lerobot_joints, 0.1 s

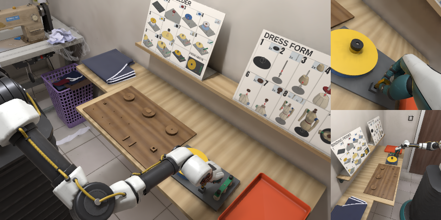R joints 1 57 82 61 -47 -5, 445 -577 77, 4 0 -100, 100 -5 4, 0, tips 15 38 124, 17 56 126, 7 44 66, -10 42 58, -21 41 53. Torso joints 435. Base. Camera -122 -783 919, 60 45 -66, 65 -76 8
{"j1.pos": 0.9, "j2.pos": 57.3, "j3.pos": 81.8, "j4.pos": 60.7, "j5.pos": -46.9, "j6.pos": -5.2, "grip.pos": 0, "thumb_x.pos": 15.4, "thumb_y.pos": 38.3, "thumb_z.pos": 124.0, "index_x.pos": 16.7, "index_y.pos": 56.2, "index_z.pos": 125.6, "middle_x.pos": 6.5, "middle_y.pos": 43.8, "middle_z.pos": 66.0, "ring_x.pos": -10.0, "ring_y.pos": 42.2, "ring_z.pos": 58.3, "little_x.pos": -21.4, "little_y.pos": 40.9, "little_z.pos": 52.8, "t1.pos": 434.9, "forward.pos": 0.0, "left.pos": 0.0, "turn_left.pos": 0.0}

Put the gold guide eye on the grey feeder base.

{"j1.pos": -0.5, "j2.pos": 57.5, "j3.pos": 82.6, "j4.pos": 60.0, "j5.pos": -45.2, "j6.pos": -3.7, "grip.pos": 0, "thumb_x.pos": 16.3, "thumb_y.pos": 43.9, "thumb_z.pos": 122.3, "index_x.pos": 17.4, "index_y.pos": 50.6, "index_z.pos": 123.8, "middle_x.pos": 6.5, "middle_y.pos": 43.7, "middle_z.pos": 66.3, "ring_x.pos": -10.1, "ring_y.pos": 42.4, "ring_z.pos": 58.1, "little_x.pos": -21.0, "little_y.pos": 40.9, "little_z.pos": 52.9, "t1.pos": 434.9, "forward.pos": -0.1, "left.pos": 0.1, "turn_left.pos": 0.0}
